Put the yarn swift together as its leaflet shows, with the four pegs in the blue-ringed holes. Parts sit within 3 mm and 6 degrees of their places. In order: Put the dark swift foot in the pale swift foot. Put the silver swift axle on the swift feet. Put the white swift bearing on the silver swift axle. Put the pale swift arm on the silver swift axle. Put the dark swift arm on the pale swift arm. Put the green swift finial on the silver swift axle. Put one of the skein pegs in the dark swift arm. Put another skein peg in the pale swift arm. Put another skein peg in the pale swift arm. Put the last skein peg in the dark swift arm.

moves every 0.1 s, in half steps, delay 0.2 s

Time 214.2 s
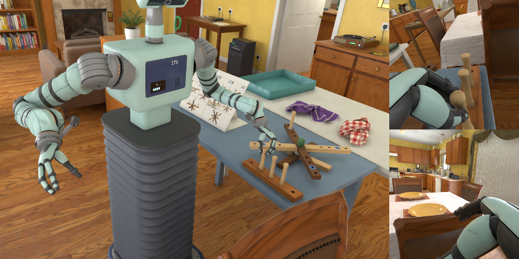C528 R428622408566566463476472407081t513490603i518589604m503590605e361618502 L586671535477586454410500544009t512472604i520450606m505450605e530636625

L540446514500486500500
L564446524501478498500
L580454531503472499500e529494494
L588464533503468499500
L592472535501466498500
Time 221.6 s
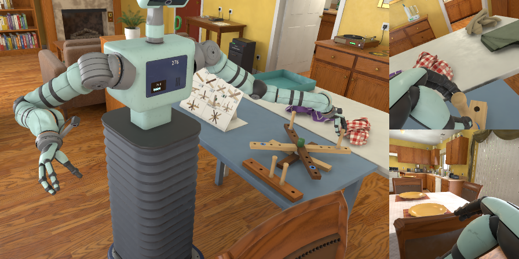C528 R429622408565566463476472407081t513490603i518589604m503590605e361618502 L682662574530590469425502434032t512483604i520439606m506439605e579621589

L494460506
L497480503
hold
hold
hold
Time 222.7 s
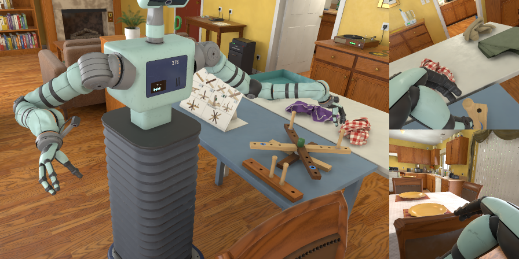C528 R429622408565566463476472407081t513490603i518589604m503590605e361618502 L675650572528590466421502439035t513484605i520437606m506437605e575623596

L410492451496530501500
L410496451497530501500
L410498451497528501500
L411502449496528501500
L411504449496530501500
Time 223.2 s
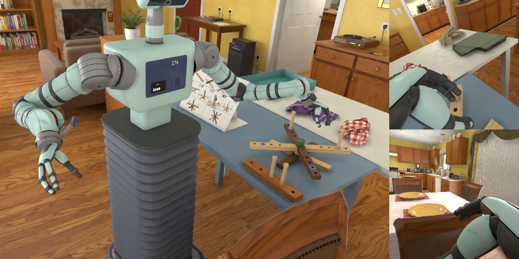C528 R428622408566566463476472407081t513490603i518589604m503590605e361618502 L650648559519589458408502461035t513484605i520437606m506437605e562632606

L411506449497530501500
L411508449497528503500
L411510449495528503500
L413514450496528501500
L413518448497528501500
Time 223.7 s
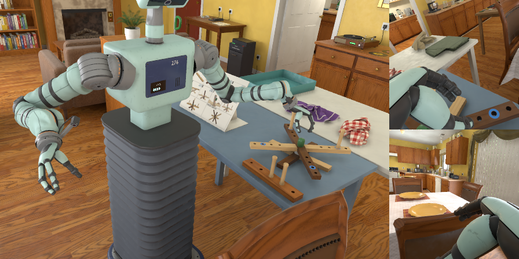C528 R428622408566566463476472407081t513490603i518589604m503590605e361618502 L625650545508587452401501486035t513484605i520437606m506437605e550637612

L414520446497528503500
L418526447497528503500
L426534450497526501500
L443540459497518501500
L463538470497512501500
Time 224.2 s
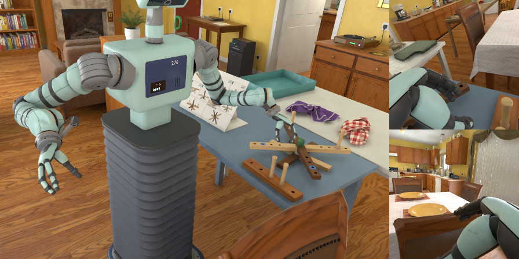C528 R428622408566566463476472407081t513490603i518589604m503590605e361618502 L599657530494586450401501514035t513484605i520437606m506437605e538642613

L482522484
L495506494499502502500
hold
hold
hold
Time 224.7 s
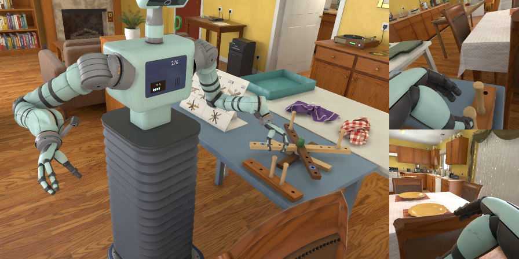C528 R428622408566566463476472407081t513490603i518589604m503590605e361618502 L594663526490586449402500519035t513484605i520437606m506437605e535644612

hold
L502500501
hold
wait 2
L502522494
L500546487
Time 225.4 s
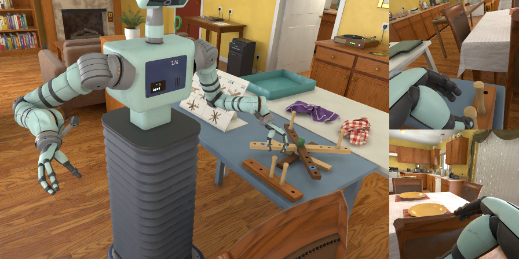C528 R428622408566566463476472407081t513490603i518589604m503590605e361618502 L594663526490586449402500519035t513484605i520437606m506437605e535644612

L498552487
L498546487
L500526492
L501508498
hold
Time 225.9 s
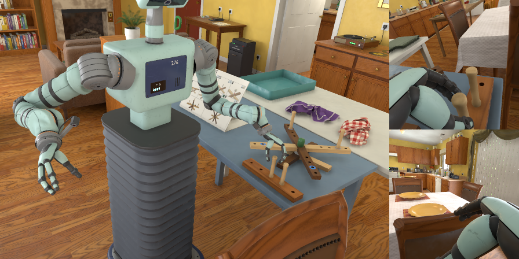C528 R428622408566566463476472407081t513490603i518589604m503590605e361618502 L594675523490586449402500519035t513484605i520437606m506437605e532647609

hold
Lt500496500i500504500m500503500
Lt500490500i500509500m500509500
Lt500487500i500513500m500512500
Lt500491500
Lt500494498i500504499m499503499
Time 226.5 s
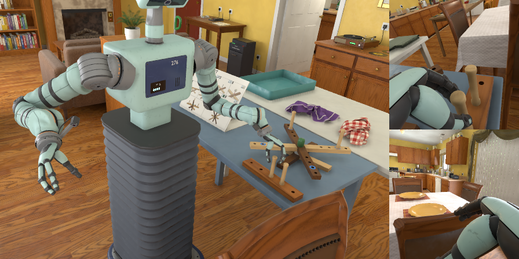C528 R428622408566566463476472407081t513490603i518589604m503590605e361618502 L594675523490586449402500519023t513478605i520442606m506442606e531647609

Lt501490497i499505498m499504498
Lt501485495i499507497m499506497
Lt501487496
L500494500m500506498
L500482500
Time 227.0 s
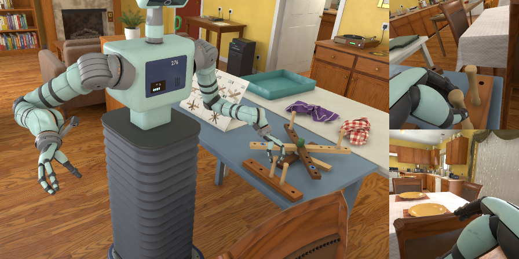C528 R428622408566566463476472407081t513490603i518589604m503590605e361618502 L594675523490586449402500519009t513471604i520449605m505448605e531647609

L502470501
L504462501e517490507
L509456505
L526452525
L543448545
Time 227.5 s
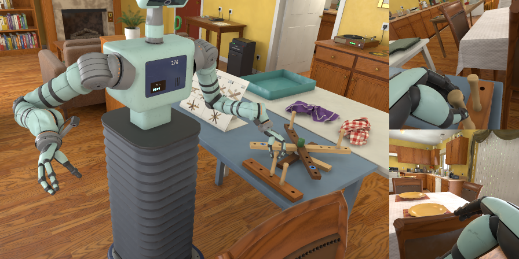C528 R428622408566566463476472407081t513490603i518589604m503590605e361618502 L594667523490586449402500519009t513471604i520449605m505449605e535645610

L553454565500502500500
L555462580
L543470591501504498500
L525476596503506497500
L499484598505508497500
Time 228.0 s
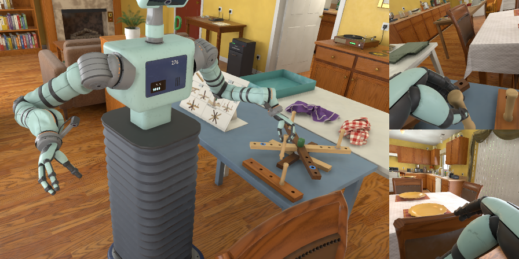C528 R428622408566566463476472407081t513490603i518589604m503590605e361618502 L606656540490586450402500520009t513471604i521449605m505449605e542635621

L474490597503508497500e439456561
L456498589503508497500e421464551
L444506579505510497500e417464544
L448512561505508497500
L458520541503506499500
